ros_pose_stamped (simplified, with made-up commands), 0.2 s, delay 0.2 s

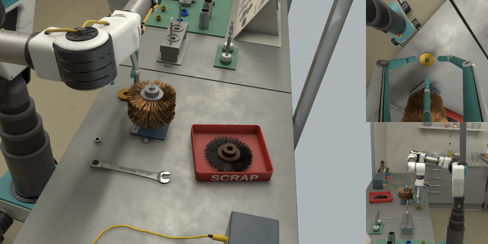R 341 121 61, 0 0 -100, 91 41 0, 67, tips 0 -40 200, 34 20 200, -35 20 199. Base. Camera 764 -742 767, -19 72 -67, 95 32 7
pose: {position: {x: 0.3414, y: 0.1210, z: 0.0611}, orientation: {x: -0.541, y: -0.841, z: 0.001, w: 0.000}}
gripper: {position: 0.0672}
thumb: {thumb_x: 0.0000, thumb_y: -0.0402, thumb_z: 0.1996}
index: {index_x: 0.0343, index_y: 0.0200, index_z: 0.1998}
middle: {middle_x: -0.0346, middle_y: 0.0203, middle_z: 0.1993}
base: {forward: 0.0000, left: 0.0000, turn_left: 0.000}

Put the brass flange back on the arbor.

pose: {position: {x: 0.3404, y: 0.1215, z: 0.0512}, orientation: {x: -0.541, y: -0.841, z: -0.001, w: 0.001}}
gripper: {position: 0.0675}
thumb: {thumb_x: 0.0000, thumb_y: -0.0404, thumb_z: 0.1996}
index: {index_x: 0.0346, index_y: 0.0201, index_z: 0.1998}
middle: {middle_x: -0.0350, middle_y: 0.0207, middle_z: 0.1993}
base: {forward: 0.0001, left: 0.0001, turn_left: 0.000}
